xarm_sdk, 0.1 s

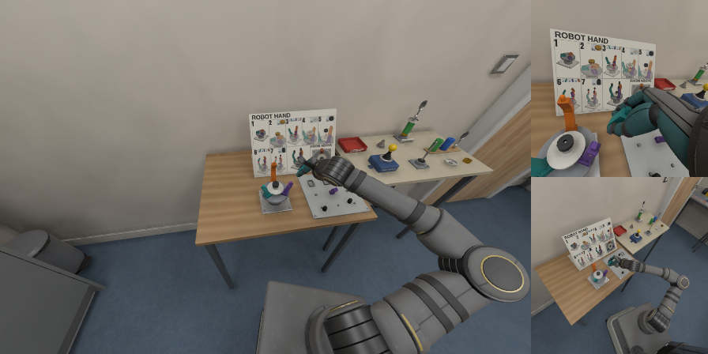R 508 116 175, 18 54 -82, 95 -32 0, 14, tips 11 28 106, 18 55 107, 4 55 108. Base. Head 9 46. Camera 19 171 635, 69 11 -72, 15 -99 0
arm.set_servo_cartesian([508.3, 116.3, 174.7, 179.8, -34.8, 71.5])
arm.set_gripper_position(149)
arm.move_thumb(11.1, 28.2, 106.1)
arm.move_index(17.6, 55.0, 107.1)
arm.move_middle(3.6, 54.9, 107.9)
base.move(0.0, 0.0, 0.0)
head.move(8.9, 45.7)

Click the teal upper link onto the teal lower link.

arm.set_servo_cartesian([494.5, 149.6, 174.5, 179.8, -34.7, 89.0])
arm.set_gripper_position(0)
arm.move_thumb(11.6, 43.5, 101.9)
arm.move_index(17.2, 48.9, 105.7)
arm.move_middle(3.9, 47.3, 105.8)
